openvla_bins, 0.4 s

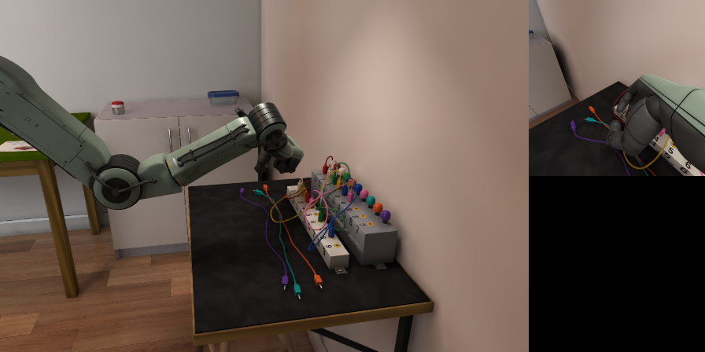R 16 -17 1122, -32 63 71, 77 -26 58, 10, tips 23 36 129, 23 77 131, 8 53 89, -14 48 80. Base. Camera 529, 0 -93 -38

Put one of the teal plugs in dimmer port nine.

132 153 174 123 90 112 22 128 128 128 128 128 128 128 128 128 128 128 128 128 128 128
